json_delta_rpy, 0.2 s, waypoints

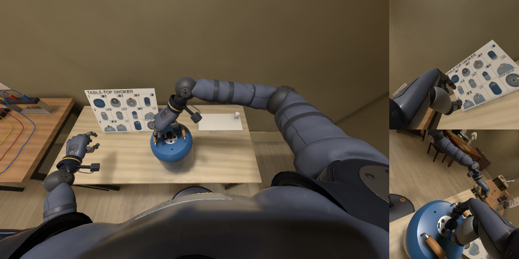R 390 52 331, 0 -1 -100, -33 94 -1, 36, tips 14 21 124, 23 72 126, 6 72 125, -10 40 64, -21 39 59. L 458 407 261, 58 0 -82, -82 0 -58, 17, tips 16 -25 124, 15 -69 125, 7 -44 74, -10 -40 65, -21 -40 59. Base. Head -10 60. Camera 116 -11 823, 49 -9 -87, -17 -98 0

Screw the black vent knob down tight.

{"right": {"position": {"x": 0.0, "y": 0.2, "z": -0.1}, "rotation": {"roll": 0.6, "pitch": 0.3, "yaw": 25.5}, "thumb": {"thumb_x": 0.1, "thumb_y": 0.1, "thumb_z": 0.0}, "index": {"index_x": 0.0, "index_y": 0.1, "index_z": 0.0}, "middle": {"middle_x": -0.1, "middle_y": -0.3, "middle_z": -0.1}, "ring": {"ring_x": 0.0, "ring_y": 0.0, "ring_z": 2.0}, "little": {"little_x": 0.4, "little_y": 0.1, "little_z": 0.5}}, "left": {"position": {"x": 0.2, "y": -0.1, "z": 0.0}, "thumb": {"thumb_x": -0.1, "thumb_y": 0.8, "thumb_z": -0.4}, "index": {"index_x": -0.3, "index_y": 0.0, "index_z": -0.4}, "middle": {"middle_x": -0.1, "middle_y": -0.1, "middle_z": -0.3}, "ring": {"ring_x": -0.1, "ring_y": 0.2, "ring_z": 0.0}, "little": {"little_x": 0.3, "little_y": 0.0, "little_z": 0.0}}, "head": {"pan": 0.1, "tilt": -0.1}}
